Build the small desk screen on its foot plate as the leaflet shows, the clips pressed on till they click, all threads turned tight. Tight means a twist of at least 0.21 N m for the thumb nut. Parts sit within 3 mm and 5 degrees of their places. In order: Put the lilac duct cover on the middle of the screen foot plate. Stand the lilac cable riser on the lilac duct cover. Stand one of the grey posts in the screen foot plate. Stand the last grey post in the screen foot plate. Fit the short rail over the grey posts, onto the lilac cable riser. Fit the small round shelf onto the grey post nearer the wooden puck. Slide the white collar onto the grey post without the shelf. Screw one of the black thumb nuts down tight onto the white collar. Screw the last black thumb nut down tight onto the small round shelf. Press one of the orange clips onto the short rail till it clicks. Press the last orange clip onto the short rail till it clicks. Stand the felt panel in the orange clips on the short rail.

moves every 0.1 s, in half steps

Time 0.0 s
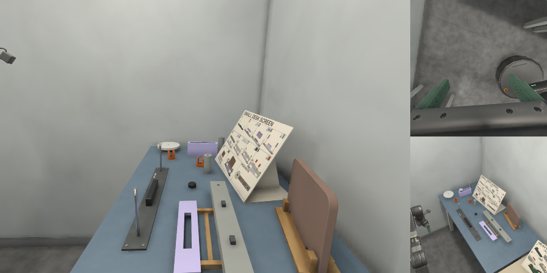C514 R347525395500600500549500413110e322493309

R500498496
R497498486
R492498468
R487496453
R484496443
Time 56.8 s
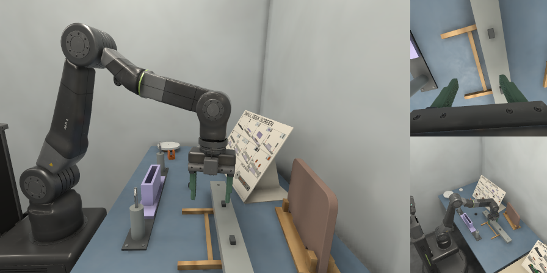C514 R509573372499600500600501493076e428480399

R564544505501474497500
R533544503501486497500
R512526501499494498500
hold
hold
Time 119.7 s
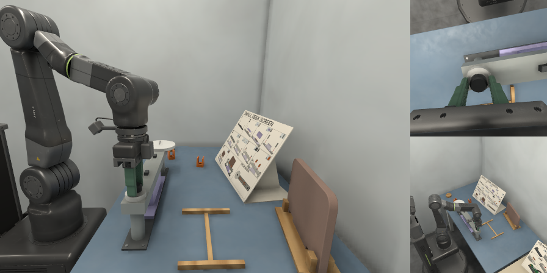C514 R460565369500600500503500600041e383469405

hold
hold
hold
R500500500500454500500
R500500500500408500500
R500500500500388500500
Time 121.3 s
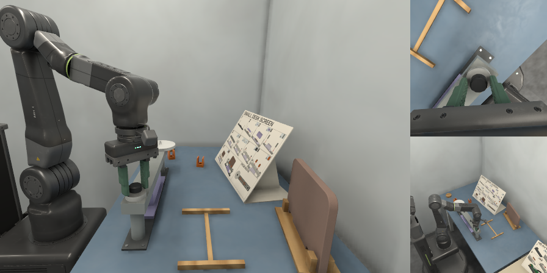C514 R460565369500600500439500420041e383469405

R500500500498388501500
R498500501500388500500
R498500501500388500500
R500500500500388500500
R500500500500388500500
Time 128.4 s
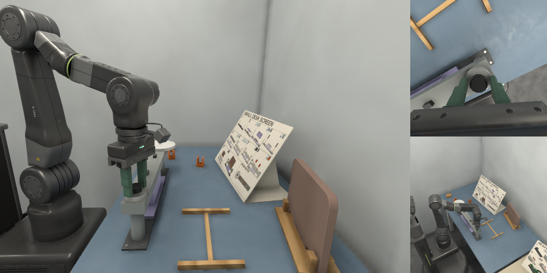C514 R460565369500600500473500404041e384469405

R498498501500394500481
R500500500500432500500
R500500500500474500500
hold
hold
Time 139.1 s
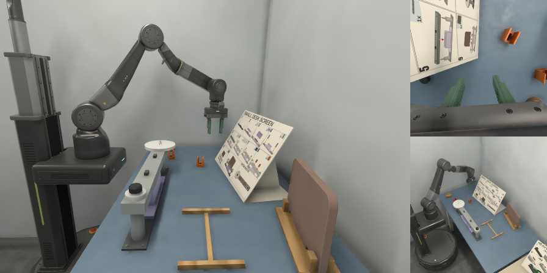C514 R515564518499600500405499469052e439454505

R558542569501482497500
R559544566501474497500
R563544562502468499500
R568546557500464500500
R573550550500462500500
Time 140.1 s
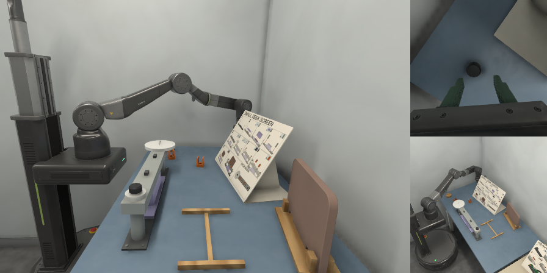C514 R555590544499600500438499421055e468502522

R528512501502490499500
hold
R499496498
hold
R498500496
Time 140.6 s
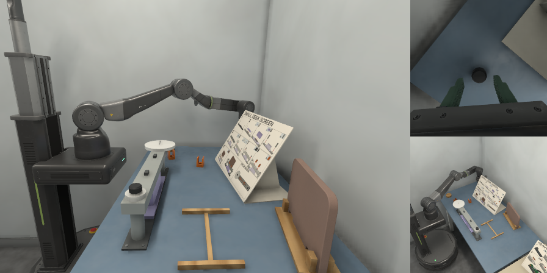C514 R557591544499600500441500420055e470509522

R500512496
R501526493
R499534494
R498530496
R497518499
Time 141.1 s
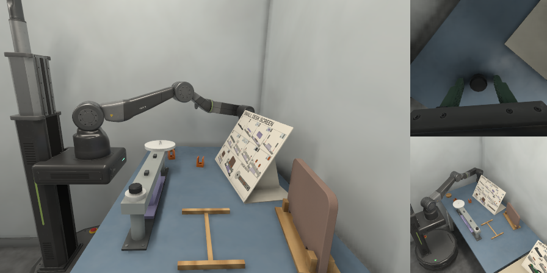C514 R557598543499600500440500420055e471512522

hold
hold
R498496496500500500460
R498498496500500500460
R499498498500500500460
hold
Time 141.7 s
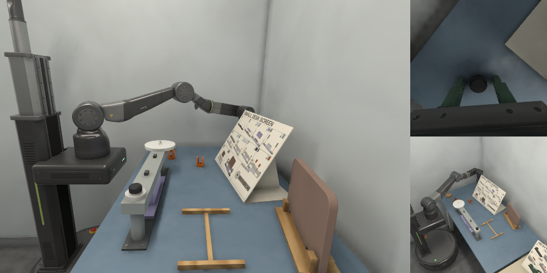C514 R558598543499600500440500420042e471513522

R497498499500500500460
R497498499500500500490
R497498499500500500490
R499498498500500500490
hold
hold
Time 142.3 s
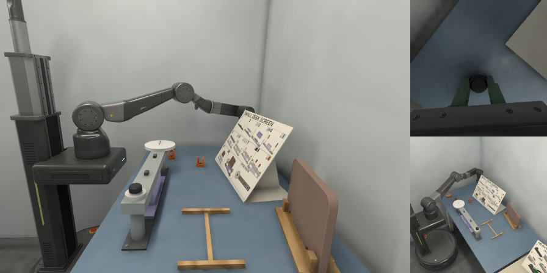C514 R558598543499600500441499420030e471513523

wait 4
R496498497
R495496496
hold
hold
hold
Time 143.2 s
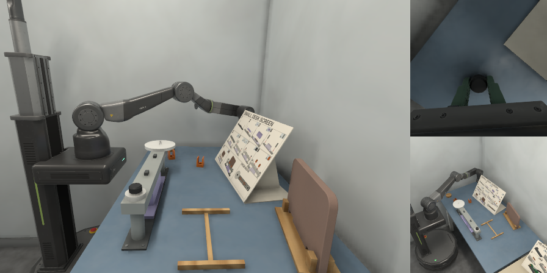C514 R557598543499600500440499420030e471512522

R484472499502490499500
R469448500502480499500
R452432502499466498500
R437436503498456501500
R429432503500450500500
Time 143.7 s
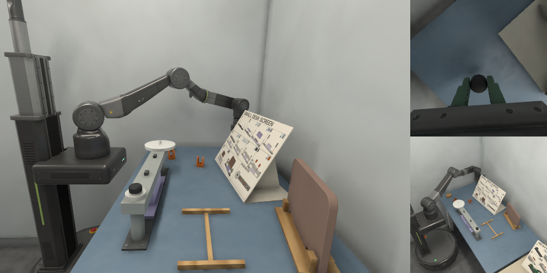C514 R548586544500600500461500408030e464493522

R428430499500448500500
R429428494501446502500
R430428487501444502500
R435432470500444500500
R439440455498444501500
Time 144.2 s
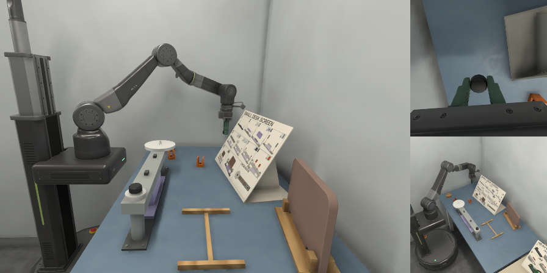C514 R531570542500600500506500400030e449468518

R443464442498444501500
R444486435501444502500
R442504435501444502500
R442510440500444500500
R439514444498444501500
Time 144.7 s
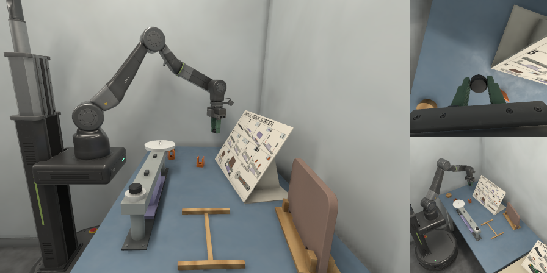C514 R514565525500600501559501419030e439455508

R439514444498444501500
R438510442500444500500
R439504439500444500500
R441496434500444500500
R444490430500444500500
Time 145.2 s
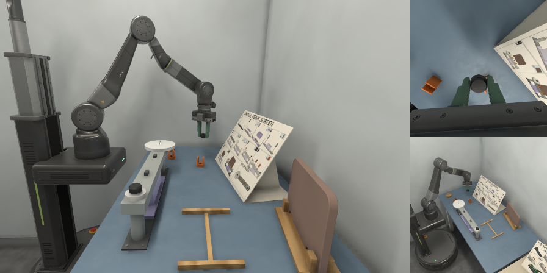C514 R499567509500600500592500460030e430447500

R445480427500444500500
R445474427500444500500
R443468428498444501500
R440466432498444501500
R435468439500442500500
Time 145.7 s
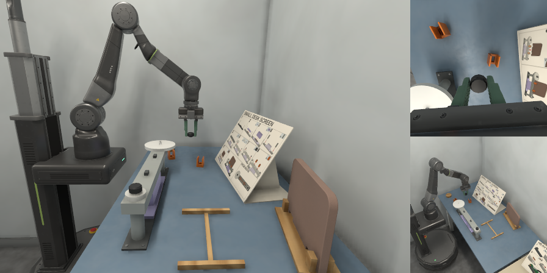C514 R484560489500600500599500511030e416438490

R429474445500442500500
R422482450498444501500
R421492455498448501500
R423502459500450500500
R429508462500454500500
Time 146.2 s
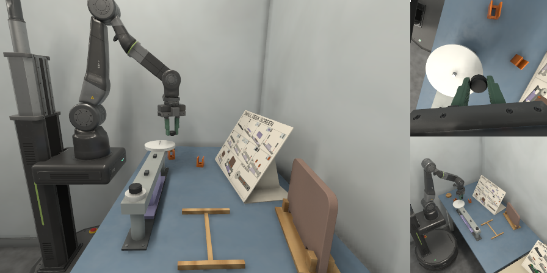C514 R464557476500600500582500558030e399433483

R439510469500462500500
R451510476500470500500
R470506486498482501500
hold
hold
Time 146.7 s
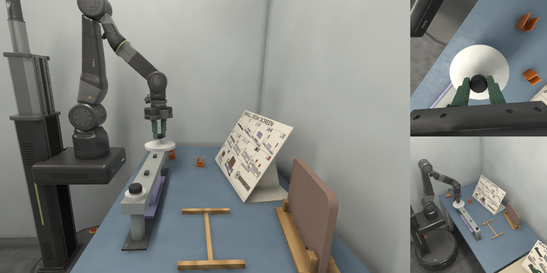C514 R453559471500600500566500575030e393431481

R500500500
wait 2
R500500500
R501500502
hold
R500500500
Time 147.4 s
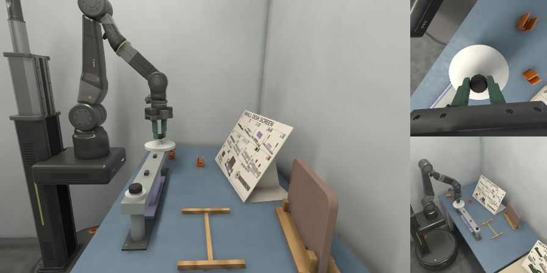C514 R454559471500600499566501575030e393431482

hold
hold
R498510501
R498520501
R500524500
R500520500
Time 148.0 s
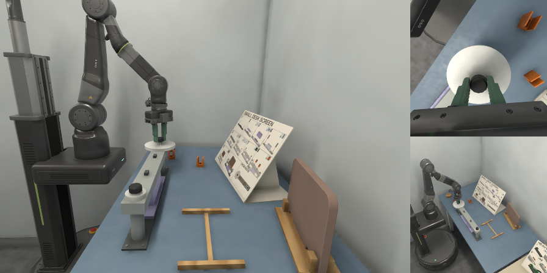C514 R454563471500600500566501575030e397432482

R500512500
hold
R499500498500500500500
hold
hold
R499500498500548500504
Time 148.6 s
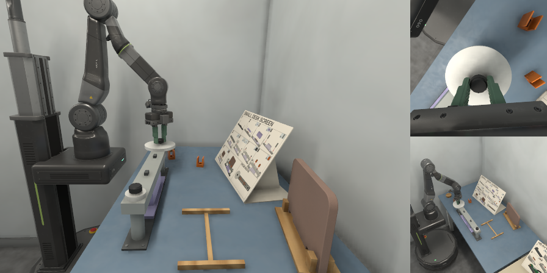C514 R454564471500600500569500572030e398432482

R499500498500598500500
R499500498500618500500
R499500498500618500500
R497500499500618500500
R497500499500620500500
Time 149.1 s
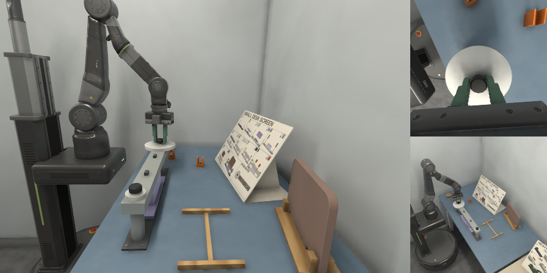C514 R454564471500600500597500475031e398432482

R496500497500620500500
R496500497500618500500
R496500497500618500500
R495500498498620501500
R495500498498620501500
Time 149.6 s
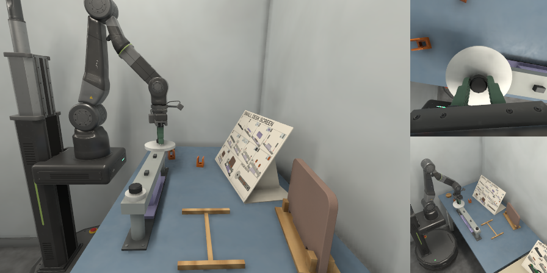C514 R454564471500600500532500405031e398432482

R496500500500620500500
R496500500500620500500
R496500500500618500500
R496500500500618500500
R496500500501620502500
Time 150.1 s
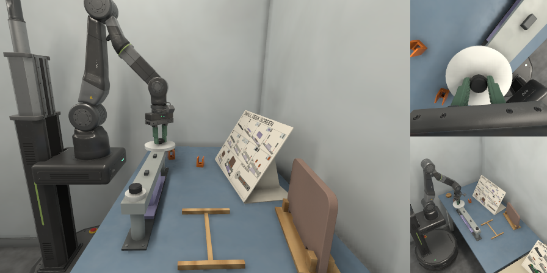C514 R454564471500600500424500435031e398432482

R496500502501620502500
R496500502500618500500
R496500502500618500500
R496500502500620500500
R496500502500620500500
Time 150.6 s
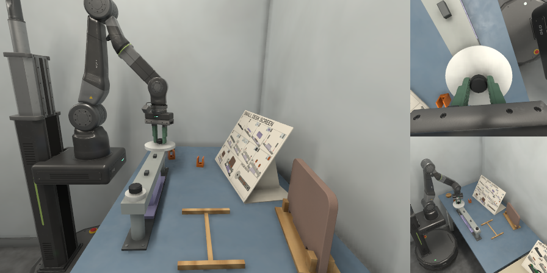C514 R454564471500600500408500538031e398432482

R497500504500618500500
R499500503500618500500
R499500503500612500511
R498500501500572500500
hold
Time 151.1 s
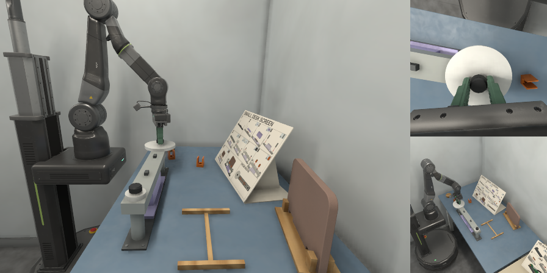C514 R454564471500600500467500594030e398432482

hold
R500500500500500500500
hold
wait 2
R498500501500454500500
R498500501500408500500
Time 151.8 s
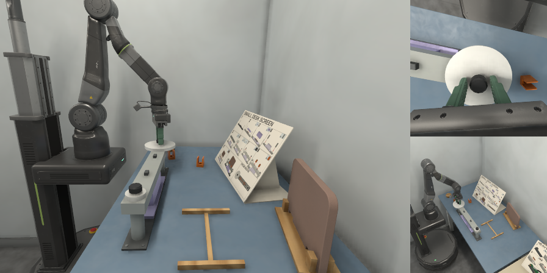C514 R454564471500600500457500590042e399432482

R500500500500388500500
R500498500500388500500
R500498500500388500500
R498500501500388500500
R500500500501388502500
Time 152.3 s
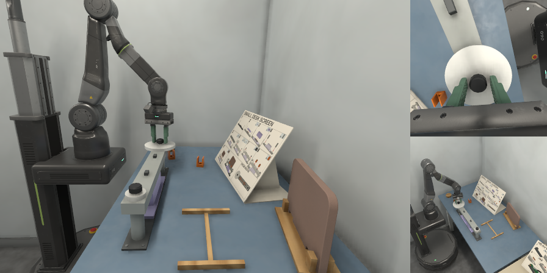C514 R454564471500600500400500509042e398432482

R500500500501388502500
R500500500500388500500
R498500501500386500500
R498498501500386500500
R499498498500388500500
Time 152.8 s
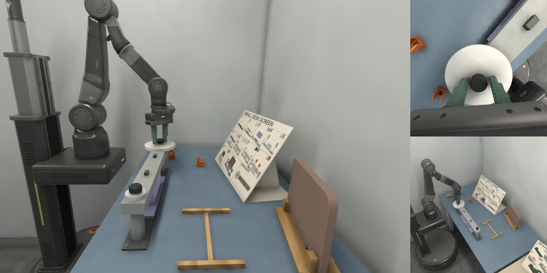C514 R454564471500600500443500418042e399432482

R499500498500388500500
R500500500500388500500
R498500501500388500500
R498500501500388500500
R500500500501388502500
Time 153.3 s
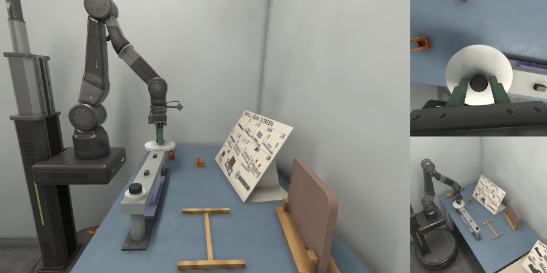C514 R453565471500600500541500409042e398432482

R500500500501388502500
R500498500500388500500
R498498501500388500500
R498500501500386500500
R500500500500386500500
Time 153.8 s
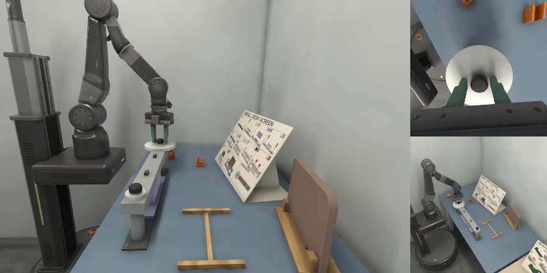C514 R454564471499600500600501490042e399432482

R499500498502388499500
R499498498502388499500
R500498500500388500500
R500500500500388500500
R498500501500388500500
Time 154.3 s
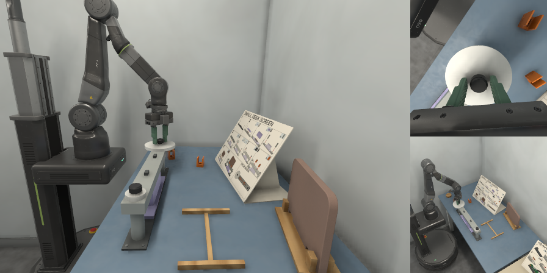C514 R454564471499600500559500581042e399432482

R498500501500396500484
R498500501500434500500
R500500500500476500500
hold
hold
R500498500502500499494
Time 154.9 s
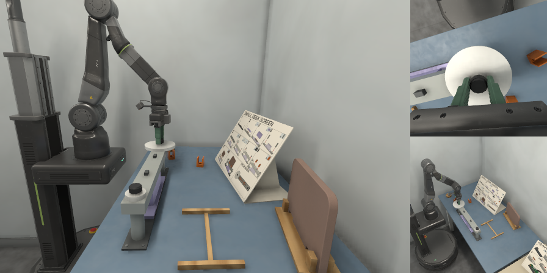C514 R453565471499600500512500599031e399432482

hold
hold
R500500500500546500500
R500500500500592500500
R500500500499612498500
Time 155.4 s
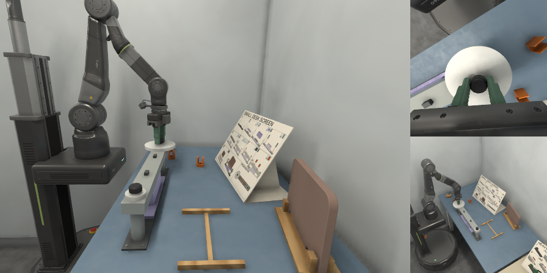C514 R454565471499600500544500590030e399432482

R500500500499612498500
R499500498500612500500
R499500498500612500500
R499500498500612500500
R499500498500612500500
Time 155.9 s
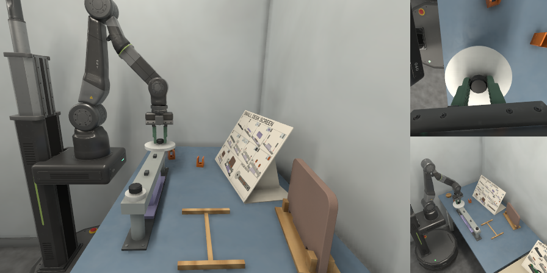C514 R454565471500600500600500508030e399432482

R496500497500614500500
R496500497498614501500
R496500497498612501500
R496500497500612500500
R495500498500612500500
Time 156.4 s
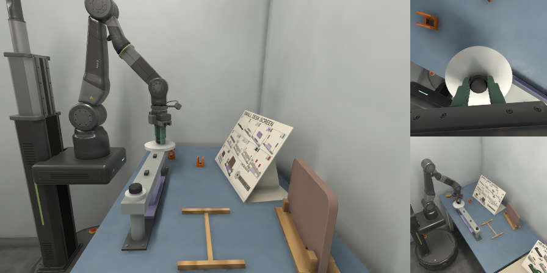C514 R454565471500600500557500418030e399432482

R495500498498612501500
R495500498498614501500
R496500500500614500500
R496500500500612500500
R494500501501612502500
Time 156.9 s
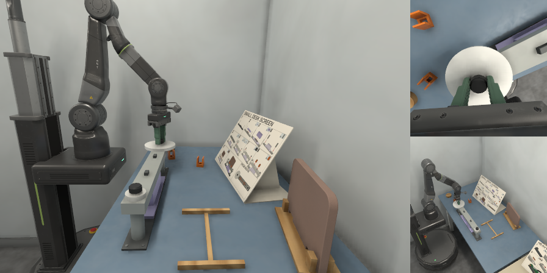C514 R454565471500600500457500410030e399432482

R494500501501612502500
R495500503500612500500
R496500502500612500500
R496500502501614502500
R496500502500614500500
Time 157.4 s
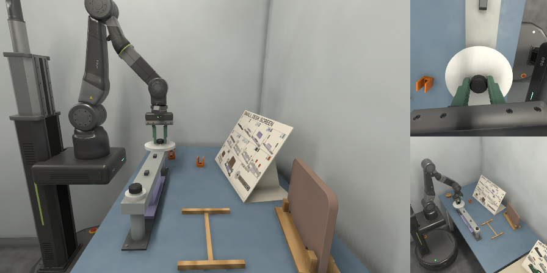C514 R454565471500600500400500491030e399432482

R496500502500612500500
R497500504500612500500
R497500504500612500500
R499500503502612499500
R499500503500606500511
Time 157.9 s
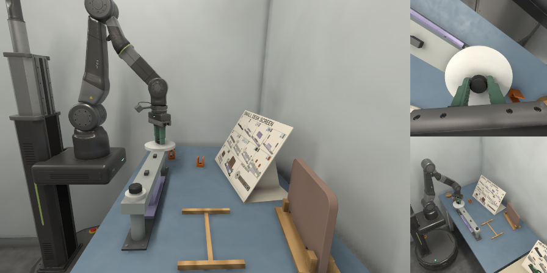C514 R454565471500600500442500582030e399432482

R499500503500568500500
hold
hold
hold
hold
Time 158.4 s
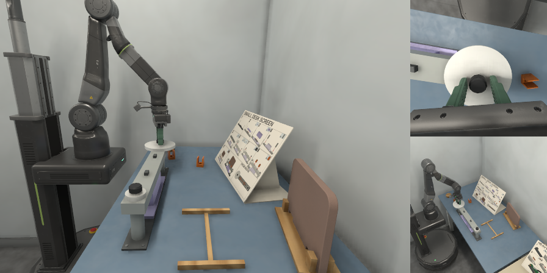C514 R454565471500600500469500595041e399432482

R499500498500454500500
R499498498500408500500
R500498500500390500500
R500500500500388500500
R498500501500386500500
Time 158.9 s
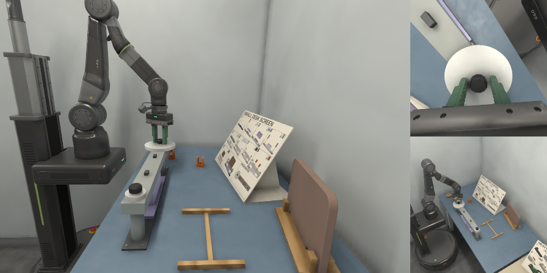C514 R454565471500600500408500539041e399432482

R498500501500386500500
R500500500500388500500
R500500500501388502500
R500498500501388502500
R499498498500388500500
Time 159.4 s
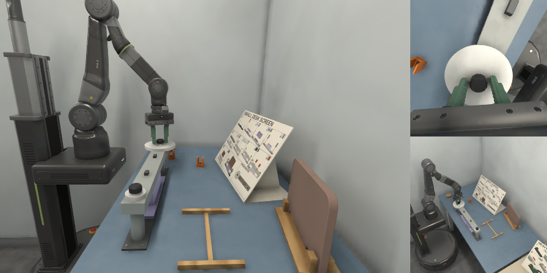C514 R454565471499600500414499449041e399433482

R497500499500388500500
R498500501500388500500
R500500500500388500500
R500500500500388500500
R498500501500388500500
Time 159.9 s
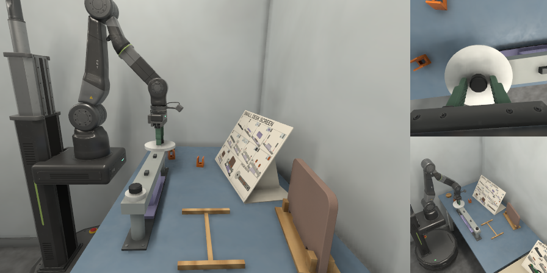C514 R454565471500600500511500401041e399432482

R498498501500388500500
R500498500500386500500
R500500500500386500500
R500500500500388500500
R500500500500388500500
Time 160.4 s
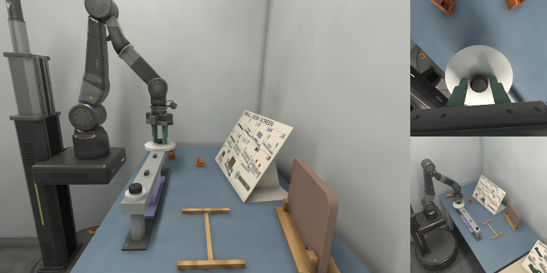C514 R454565471500600500592500460041e399432482

R499500498500388500500
R497500499500388500500
R498498501500388500500
R500498500500388500500
R500500500500388500500
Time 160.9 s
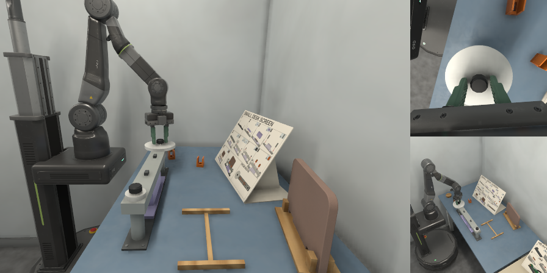C514 R454565471500600500581500559041e399432482

R500500500500388500500
R498500501500388500500
R498500501500394500485
R500498500500432500500
R500498500
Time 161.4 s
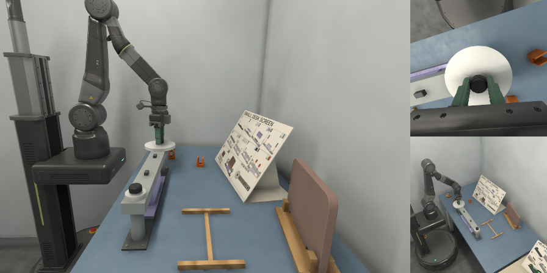C514 R454565471499600500512500599030e399433482

hold
hold
R500500500500500500495
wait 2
R500500500500546500500
R500500500500592500500
R500500500500612500500
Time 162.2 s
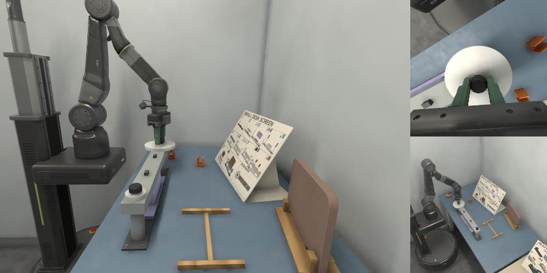C514 R454565471499600500544500590029e399433482

R500500500499612498500
R499500498499612498500
R497500499500612500500
R497500499500614500500
R497500499500614500500
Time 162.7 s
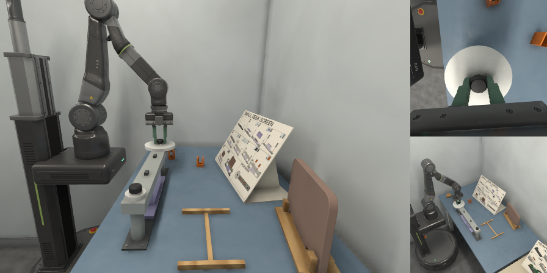C514 R454565471500600500600500507029e399432482

R497500499500612500500
R497500499500612500500
R497500499501612502500
R497500499501612502500
R497500499500612500500
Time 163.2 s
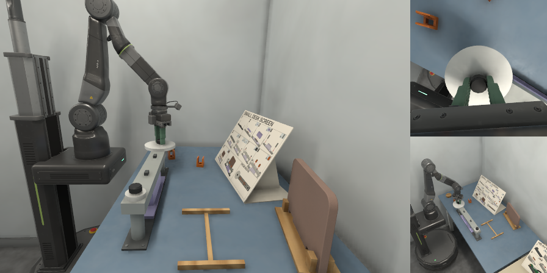C514 R454565471500600500565500424029e399433482

R496500500500614500500
R496500500500614500500
R496500500500612500500
R496500500500612500500
R496500500500612500500
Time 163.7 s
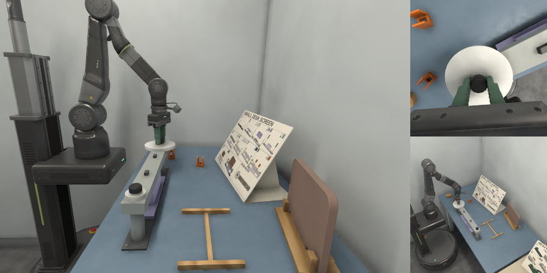C514 R454565471500600500457500409029e399433482

R496500500500612500500
R496500502500612500500
R496500502500614500500
R496500502500614500500
R496500502500612500500
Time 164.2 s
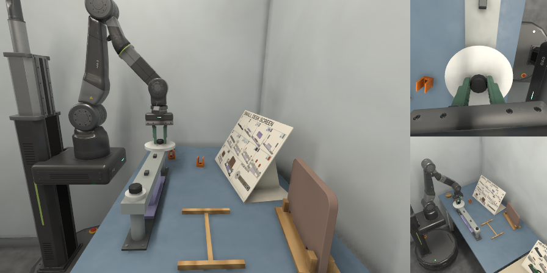C514 R454565471500600500400500491029e399433482

R496500502500612500500
R498500501500612500500
R498500501500612500500
R498500501500612500500
R498500501500606500512
